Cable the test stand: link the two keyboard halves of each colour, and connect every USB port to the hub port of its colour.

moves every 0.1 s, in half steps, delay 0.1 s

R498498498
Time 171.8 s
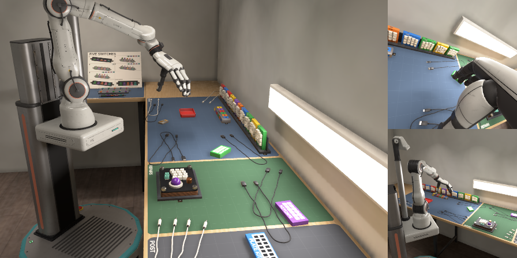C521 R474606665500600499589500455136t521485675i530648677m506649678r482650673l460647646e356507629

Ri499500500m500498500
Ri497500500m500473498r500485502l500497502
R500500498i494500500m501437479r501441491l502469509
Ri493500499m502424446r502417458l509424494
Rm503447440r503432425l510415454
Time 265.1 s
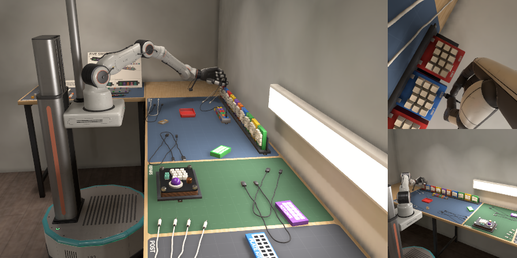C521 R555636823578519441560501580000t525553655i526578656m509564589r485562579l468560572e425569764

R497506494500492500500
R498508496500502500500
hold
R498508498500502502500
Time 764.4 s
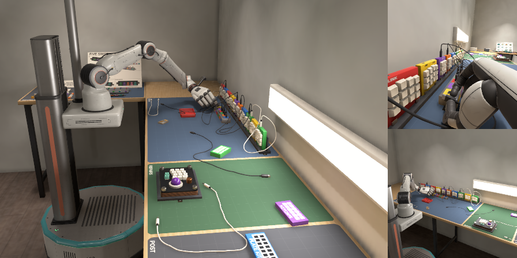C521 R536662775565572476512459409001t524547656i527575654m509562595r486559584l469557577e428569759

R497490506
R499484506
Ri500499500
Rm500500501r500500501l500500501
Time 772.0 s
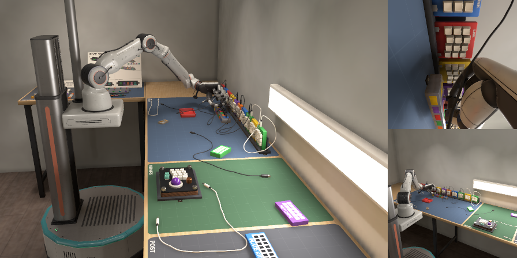C521 R542655759529553420595473516000t522553655i526576657m510564589r485562579l468560572e430559751

R500500498500506500500t504515492i503486491
R498500498500498500500t504518491i503483490
R498500498500488500500t504521489i502481488
R498500498500494500500t505524487i503478486
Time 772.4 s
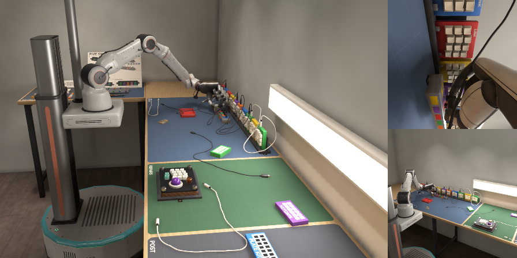C521 R542656759528553420595473516000t522553655i526576657m510564589r485562580l469560572e430559751

R498500498500502500500t505522488i504480487r500500499
R498500498500504500500t504518491i503484490m500500499r500500498l500500499
Ri503483489r500500499
Rt505521488i503480487
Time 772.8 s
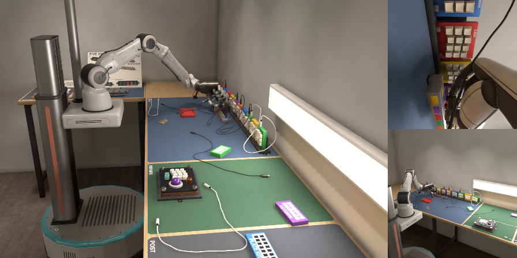C521 R542656759529553420595473516000t523553655i529576657m510564588r486562579l468560572e430559751

Rt505524486i502478485m500500501l501500501
R500500496t507528483i505474482
R499504494506500503500t507528483
R499508494511500505500t506524486i505477485m500500499r500500499l501500500
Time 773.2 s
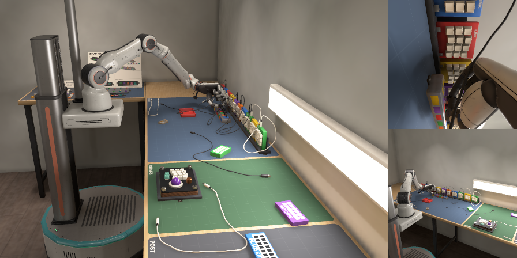C521 R542656759528553420595473516000t522553655i526577657m510564589r486562579l468560572e430559751

R499512494508500503500t507525485i506476483
R500516496t507528483i506473481m499500500
R500520496t508530481i507471478
R498520496m500500501r499500500
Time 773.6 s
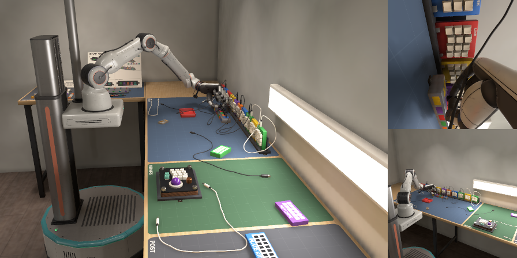C521 R542658759527558423596474515000t521553655i526577657m509564588r486562579l469560572e430558750

hold
Ri507471479
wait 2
R497510494
R497504494
R497500494
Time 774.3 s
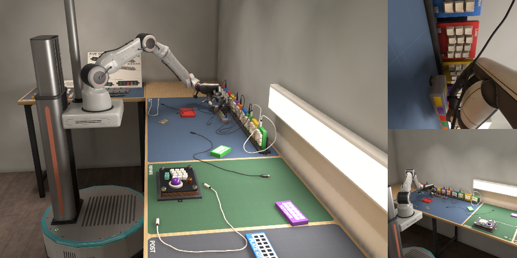C521 R542658760528558423596474515000t520554654i526577657m509564589r485562579l468560572e430558750

R497496494
R497496494500500500500
hold
hold
R498494496
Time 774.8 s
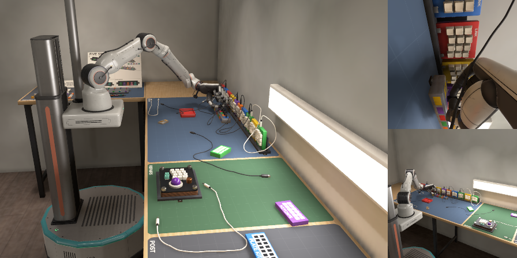C521 R542658759527558423596475515000t520554655i526577657m509564589r485562579l468560572e430558750

R498494498
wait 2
R498496496500492500500t504516492i503484491
R496498497500484500500t500499500i500499500l500500501
R496498497500482500500i499501500l500500501
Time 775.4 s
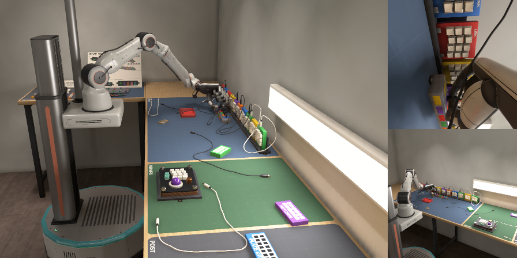C521 R542658759530558424595475518000t522554655i529576658m509564589r485562579l468560572e430557749

R494500497500482500500t499498500i498502500l501500500
R495500495500484500500t499498500i499502499l501500500
R496500497502488500500t500497500i500502499
R494496503t501496500i499506499m500498506r501497504l501497503
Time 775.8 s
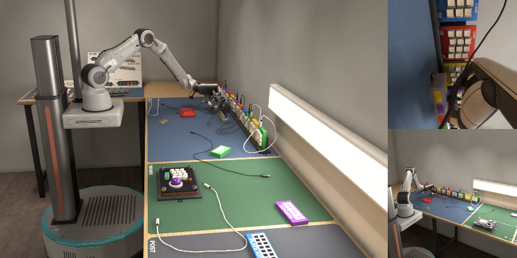C521 R542658760539558428592475530000t520551655i526580658m509564589r485562579l468560572e428552747

R489492511500498500500t503498500i499505499m500497510r501498504l501498503
R481488522m500497511r501497509l501499506
R473482529t502501500i500500499m499500509r500499506l501499504
R464470537i500499500m499502505l502497505
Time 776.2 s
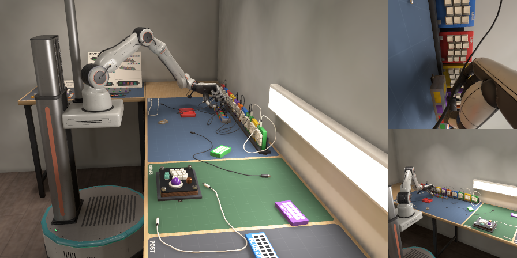C521 R539657763540558429592475532003t523549655i525586657m509561600r486558586l469557577e427550747

R458462539i500498500m500500503r500500503l501498505
R471472526t501500500m500500503r500500503l501499504
R489490507r500500503
Rr500500503l500500502
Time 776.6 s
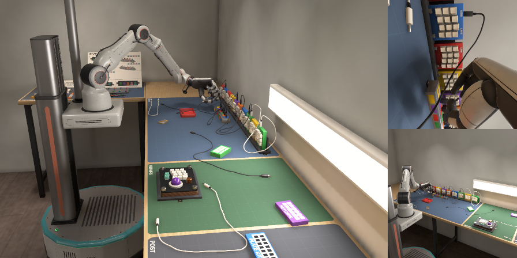C521 R532651770541558429591475532002t524549655i525585657m509561605r486558591l470555583e421546749

Rl500501502
R498494498t500497500i500503500r500499502
R496476502t500493500i499506500
R493454507i499506500
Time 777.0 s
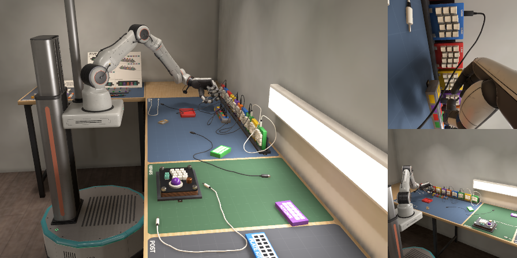C521 R532650770540558429592475531005t524548655i525586657m509561605r486557594l470556585e421546750

R485436512
R481430512
R478440499
R480456480502502500500
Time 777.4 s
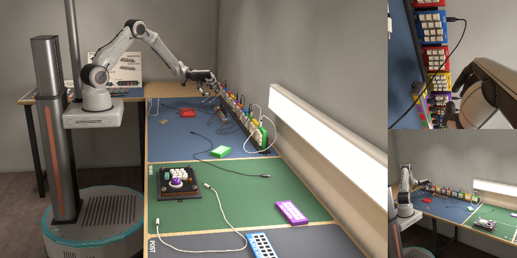C521 R529637773541558429591475532012t524542655i524591657m509562606r486557594l470556585e417539747

R480464454507508495500
R482464430513514492500
R483466411519520490500
R488472403521524487500
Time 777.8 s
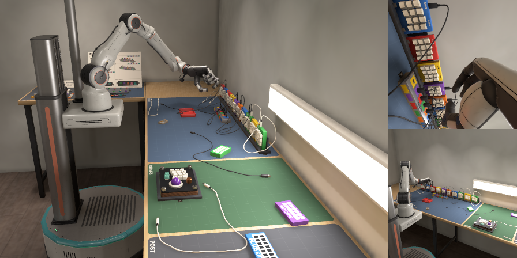C521 R525629762538562431592469523013t524542655i524591657m509562606r486557594l470556585e412531741

R492480398523524487500
R493482394523526487500
R493484394523526487500
R495488394523526487500
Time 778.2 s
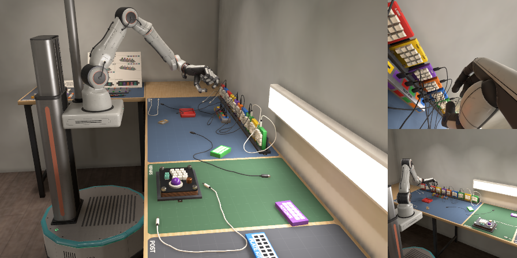C521 R523626740533570437591458500013t524542655i524591657m509562606r486557594l470556585e408523730

R497490392522526485500
R497490392522524485500
R497490392521524487500
R497492390523526487500
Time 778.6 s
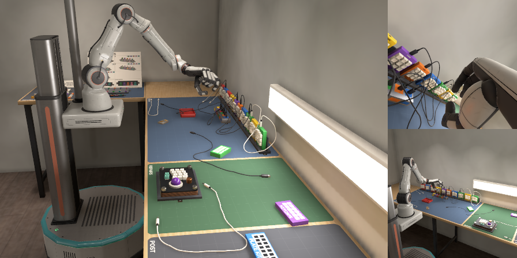C521 R523624718530578445584451477013t524542655i524591657m509562606r486557594l470556585e406518721

R497494392522526485500
R499494393522524485500
R499494391523524487500
R499494391521524487500
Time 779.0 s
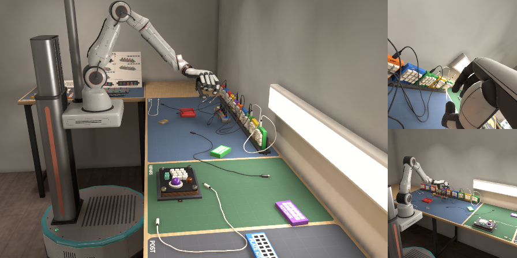C521 R523623694529584455572449453013t524542655i524591657m509562606r486557594l470556585e404515712

R499496391520524485500
R499496393522524485500
R499496391522524485500
R501496393520524485500
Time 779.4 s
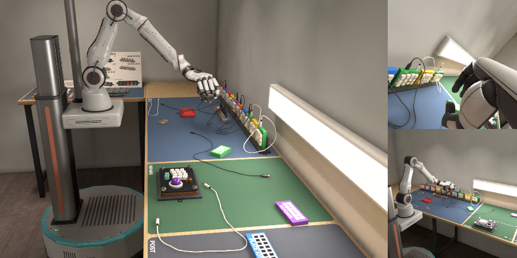C521 R523623671530589465557453432013t524542655i524591657m509562606r486557594l470556585e402514704

R501496393520524485500
R501496393522524485500
R501496391522524485500
R503496393522524485500
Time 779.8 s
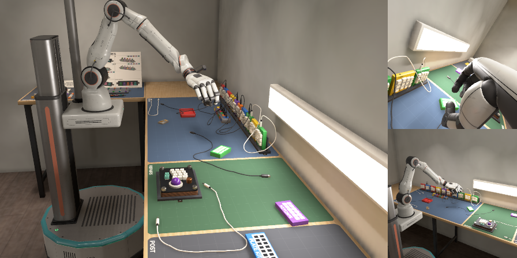C521 R523623648534591475539462416013t524542655i524591657m509562606r486557594l470556585e402514697

R501498393523524487500
R501498393521524487500
R501498393520524485500
R504498395522524485500
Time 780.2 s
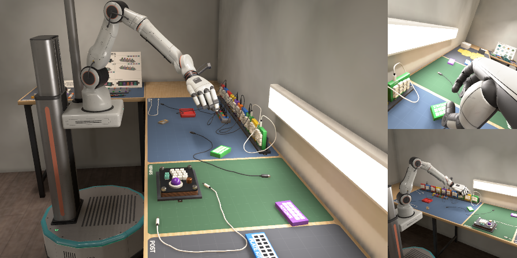C521 R524623625540590485520475405013t524542655i524591657m509562606r486557594l470556585e405515689

R504498395522524485500
R504498395522524485500
R502498397522524485500
R503498405519522488500
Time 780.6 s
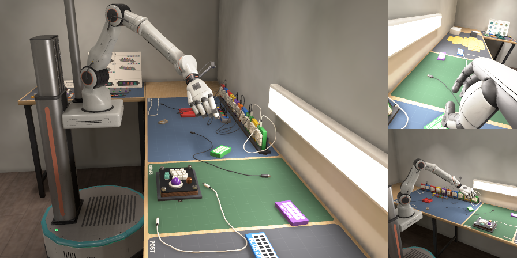C521 R525623603547588494501492400013t524542655i524591657m509562606r486557594l470556585e408519680

R503498421511514493500
R501498441503506496500
R500496468500502498500
hold
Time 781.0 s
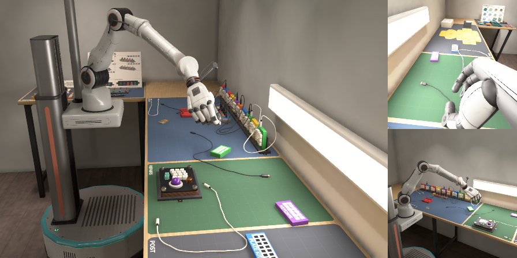C521 R526623587551586497492501400013t524542655i524591657m509562606r486557594l470556585e412523672

hold
R498498502
hold
hold
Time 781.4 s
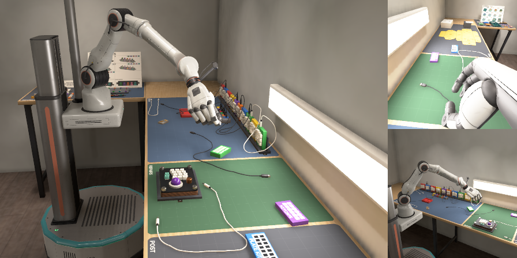C521 R526623587551586496492500400013t524542655i524591657m509562606r486557594l470556585e412523671

R498498504
R499498506
R498498504
hold
hold
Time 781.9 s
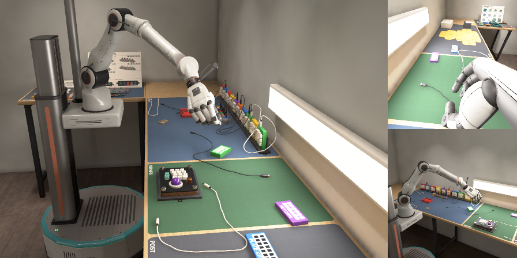C521 R526623587551586496492500400013t524542655i524591657m509562606r486557594l470556585e412523672

B500497500
B500486500
B500471500
B500457500
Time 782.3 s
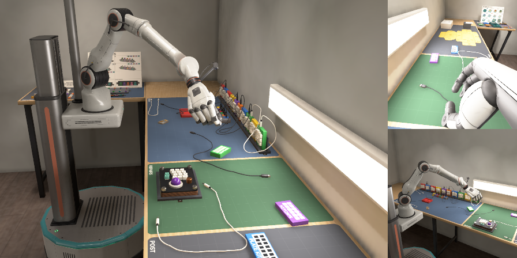C521 R527623584551586495492500400013t524542655i524591657m509562606r486557594l470556585e413523669

B500448500
B500445500
B500448500
B500457500
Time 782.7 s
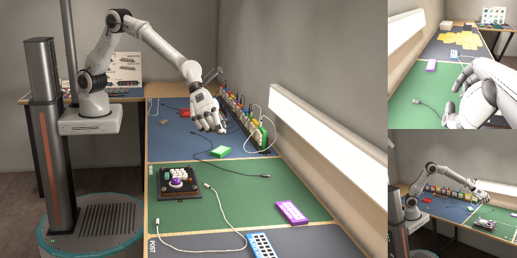C521 R529623561551586496492500400013t524542655i524591657m509562606r486557594l470556585e415523648

B500469500
B500485500
hold
hold
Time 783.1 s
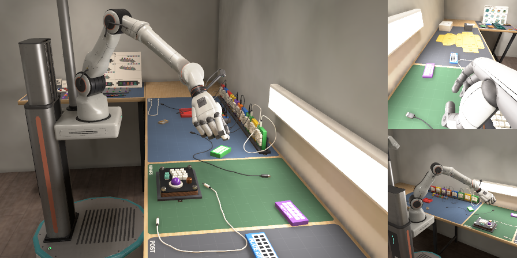C521 R531624549551586496492501400013t524542655i524591657m509562606r486557594l470556585e417523634

hold
hold
hold
hold
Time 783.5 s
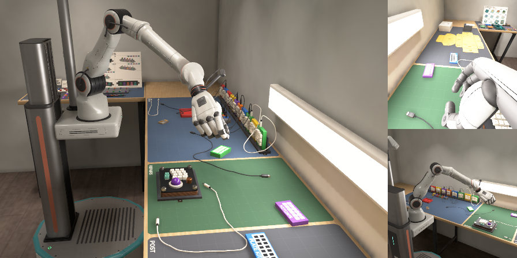C521 R531623550551586496492500400013t524542655i524591657m509562606r486557594l470556585e417523635

hold
R512510503
R529524505
R545542507
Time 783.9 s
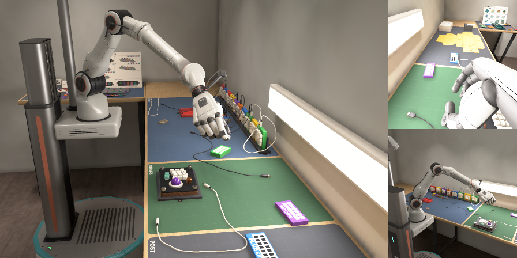C521 R533625550551586496492500400013t524542655i524591657m509562606r486557594l470556585e418524634

R555552507
R563564509
R565570508
R559572509
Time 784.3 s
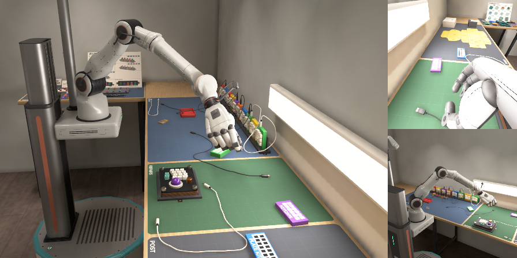C521 R546638552551586496492501400013t524542655i524591657m509562606r486557594l470556585e429534631

R551570508
R539558505
R525542503
R510520503
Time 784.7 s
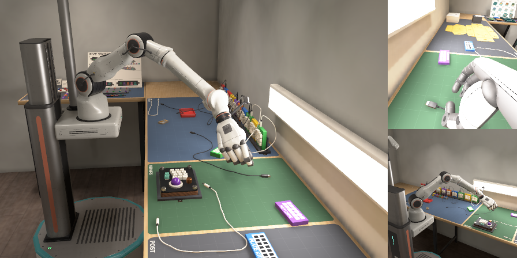C521 R556653553551586496492500400013t524542655i524591657m509562606r486557594l470556585e440547629

R502504502
hold
hold
R518508502i500499500
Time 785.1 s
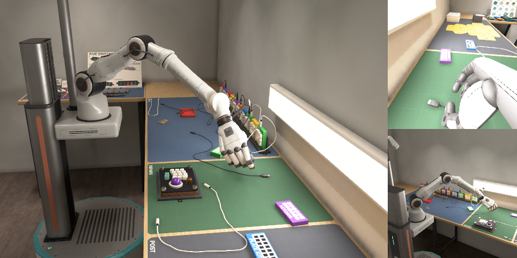C521 R557655553551586496492500400013t524542655i524591657m509562606r486557594l470556585e441550628

R541520503
R549532506500498500500
R543532505
R528532501498498498500
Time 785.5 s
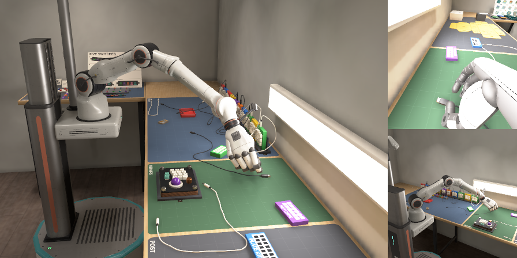C521 R566660554551586497493500400012t524542655i525591657m509561606r486557594l470556585e446558628

R516530500
R506526501
R502518502
R498512502
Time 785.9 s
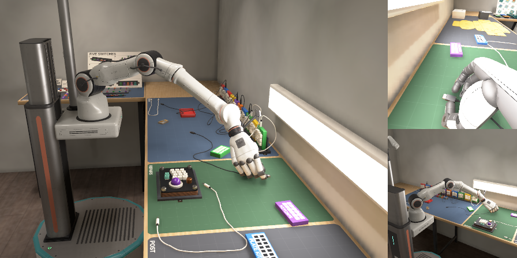C521 R569667554551586497494500400012t524542655i525591657m509561606r486557594l470556585e449566627

R498506500
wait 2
R498502502t500503500i500497500
Rt500505500i501495500
hold
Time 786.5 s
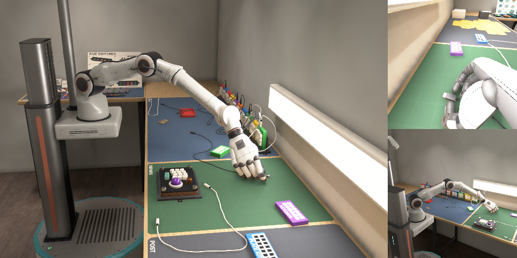C521 R569668554552586496494499400011t525543655i525590656m509561605r486557594l470556585e450567627

Rt499503500i500495500
Rt499502500i500495500
Rt499502500i500495500
Rt499503500i500495500
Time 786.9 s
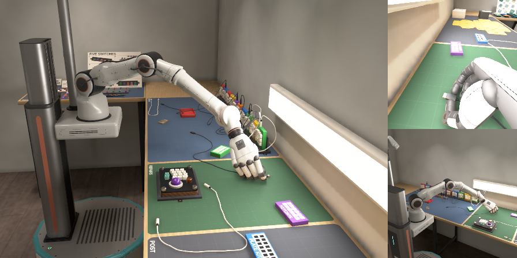C521 R569668554552586496494500400004t525547655i525584657m509561605r486557594l470556585e450567627

Rt499504500i500495500
Rt499500499i500499499
Rt500503498i501497497m500501497r500500497l500500498
Rt500505497i501495496m500499495r500500496l501500496
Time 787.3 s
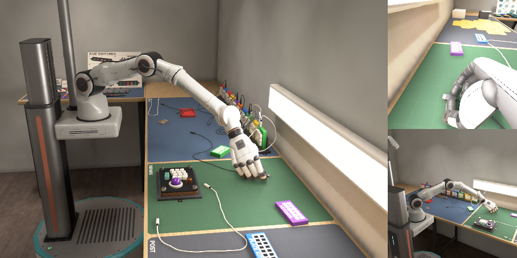C521 R569668554552586496494500400001t525549655i526581657m509561605r486557594l470556585e450567627

Rm500500495r500500496
Rt500506498i501494498m500500495r500500496l501501496
Rm500500495r500500496l501501496
Rm500500496r500500496
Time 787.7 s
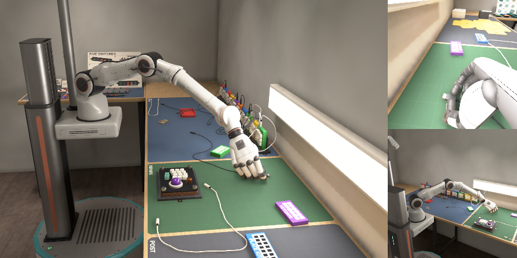C521 R569668554552586496494500400001t525549654i526580656m509562599r486557589l470556580e450568627

Rm500500496r500501496l500501497
Rt500507498m500500496r500501496l500501497
Rm500500496r499501496l500501497
R498494500t500506498m500501496r499501497l500501497
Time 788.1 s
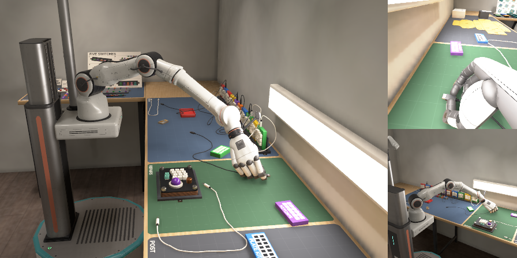C521 R569668554552586496494500400001t525549654i526580656m509562594r486557584l470558576e450568627

R498488500
R498478500m500502498r500502498l500501498
R496468500t500503499i500497499
R488460501m500500501r500502500l500500501
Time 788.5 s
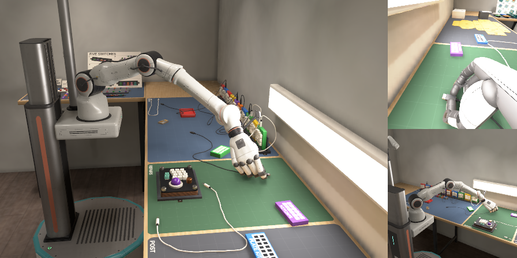C521 R569666554552586496493500400001t525549654i526580657m509563590r486559581l469559573e449566627

R478452505m500499503r499501502
R465436514m500499503l501499502
R455426526498498500500t501503499m500500502r500500501
R447422543494496501500
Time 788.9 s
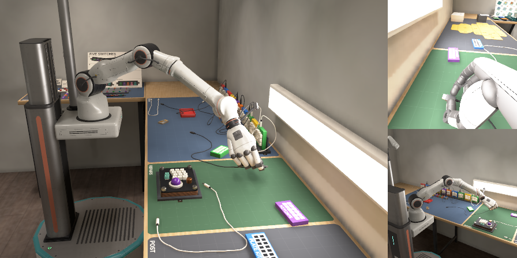C521 R565656555552585496493499400001t524549654i526580657m509563592r485560582l469559574e445556629

R443426559490496501500i501496498
R442438573490494501500t501504498m500501499r500501499l500500499
R443448581490494501500t501505498i501495497m500501498r499501498l500501498
R446456587488494499500t501506498i501494497m500501498
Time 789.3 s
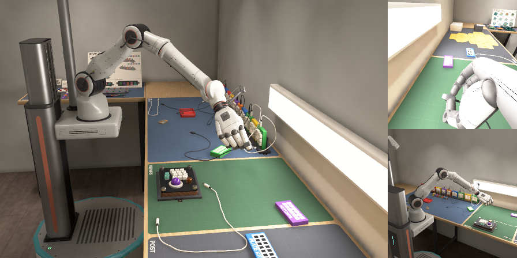C521 R554641566553585492497493400001t525549655i526580657m509563592r486560582l469558574e434536637

R449462593488494499500t500507497m500500498r500501498
R451470596488494501500
R451474596488494501500t500508497i501493497
R453476598488494501500t501508497
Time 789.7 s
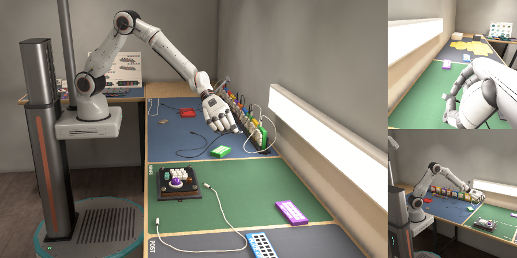C521 R543632586554583486501483401001t525549655i526580657m509564590r486561580l469559573e424524648

R453480598488494501500
R456482600488494499500
R456486602488494499500
R456486604488492501500
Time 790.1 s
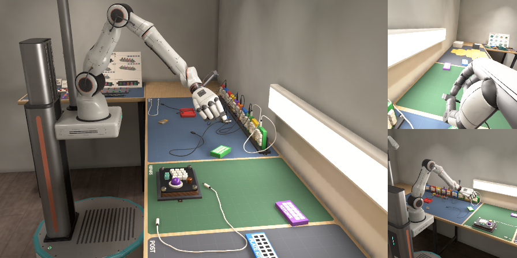C521 R533627607555581480505474404001t525549655i526580657m509564589r486561580l469559572e415517658

R456488602486492502500
R458488600486494500500
R461492597488494499500
R469494580492494501500
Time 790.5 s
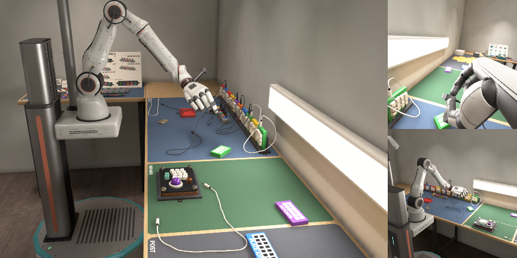C521 R524624629557578474509463407001t525549655i526580657m509564589r486561580l469559572e408514666

R477496559496496502500
R488498532
hold
R498500500t501506497
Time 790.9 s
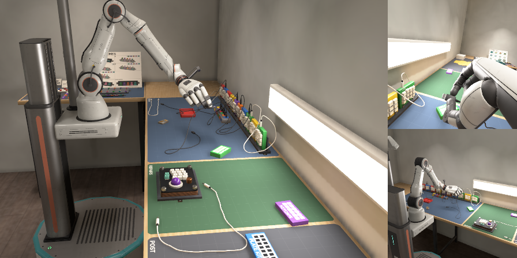C521 R519623642557577472511459409001t525549655i526580657m509564589r486561580l469559572e406514670

Rt501504498i501495498
Ri501496498m500500501r500499501l501500501 B500501500
Rm500500503r500499502l501499502 B500509500
Rm500499503 B499523500
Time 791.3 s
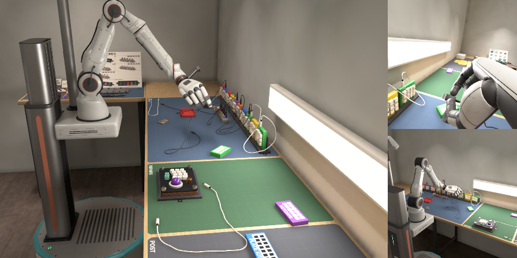C521 R519623642557578473512460409001t525549655i526580657m509564589r486561580l469559573e405513670

Rm500499503r500499502l501499502 B498538499
B498549499
B498554500
B498553500
